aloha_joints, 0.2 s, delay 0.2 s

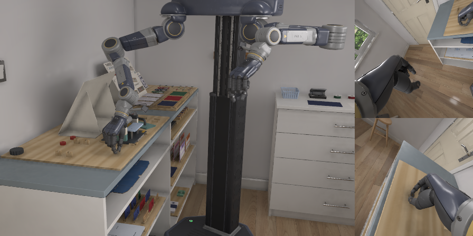R joints 43 68 -127 83 19 -36 83, 514 -175 29, 0 0 -100, 99 13 0, 2, tips 15 35 124, 16 60 125, 6 44 71, -10 40 63, -21 40 56. L joints 97 87 -91 124 82 -54 9, 387 300 294, 0 0 -100, -94 34 0, 12, tips 15 -28 124, 15 -66 125, 6 -44 74, -10 -40 66, -22 -39 59. Torso joints 741. Base. Camera 1521 850 569, -78 -56 -27, -58 81 1
[1.686, 1.527, -1.585, 2.161, 1.427, -0.948, 0.159, 0.13, 0.015, -0.028, 0.124, 0.015, -0.066, 0.125, 0.006, -0.044, 0.074, -0.010, -0.040, 0.066, -0.022, -0.039, 0.059, 0.759, 1.189, -2.216, 1.453, 0.336, -0.633, 1.444, 0.02, 0.015, 0.035, 0.124, 0.016, 0.060, 0.125, 0.006, 0.044, 0.071, -0.010, 0.040, 0.063, -0.021, 0.040, 0.056, 0.741, 0.000, 0.000, 0.000]

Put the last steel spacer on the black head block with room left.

[1.687, 1.527, -1.585, 2.162, 1.427, -0.947, 0.159, 0.13, 0.015, -0.028, 0.124, 0.015, -0.066, 0.125, 0.006, -0.044, 0.074, -0.010, -0.041, 0.065, -0.021, -0.039, 0.059, 0.917, 1.376, -2.268, 1.726, 0.367, -0.616, 1.404, 0.00, 0.016, 0.045, 0.121, 0.017, 0.050, 0.122, 0.006, 0.044, 0.066, -0.010, 0.041, 0.058, -0.021, 0.041, 0.053, 0.741, 0.000, 0.000, 0.000]
